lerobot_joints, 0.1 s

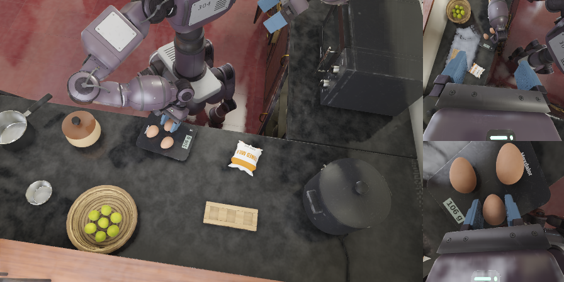R joints 49 79 -65 138 -134 102 148, 419 -359 50, 14 -50 -86, -96 -26 0, 42. L joints 108 40 -41 89 -53 82 -42, 518 -70 556, -27 -70 -66, -83 52 -21, 94. Torso joints 209. Camera 953 -621 1157, -31 30 -90, 58 81 7
{"right_j1.pos": 49.1, "right_j2.pos": 79.3, "right_j3.pos": -65.2, "right_j4.pos": 138.2, "right_j5.pos": -133.5, "right_j6.pos": 101.8, "right_j7.pos": 148.5, "right_grip.pos": 45, "left_j1.pos": 108.1, "left_j2.pos": 40.3, "left_j3.pos": -41.0, "left_j4.pos": 88.8, "left_j5.pos": -53.1, "left_j6.pos": 81.8, "left_j7.pos": -42.2, "left_grip.pos": 100, "t1.pos": 208.5}

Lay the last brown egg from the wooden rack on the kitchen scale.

{"right_j1.pos": 48.9, "right_j2.pos": 79.1, "right_j3.pos": -65.3, "right_j4.pos": 137.9, "right_j5.pos": -133.9, "right_j6.pos": 101.6, "right_j7.pos": 148.5, "right_grip.pos": 42, "left_j1.pos": 108.1, "left_j2.pos": 40.3, "left_j3.pos": -41.0, "left_j4.pos": 88.9, "left_j5.pos": -53.1, "left_j6.pos": 81.8, "left_j7.pos": -42.2, "left_grip.pos": 100, "t1.pos": 208.5}
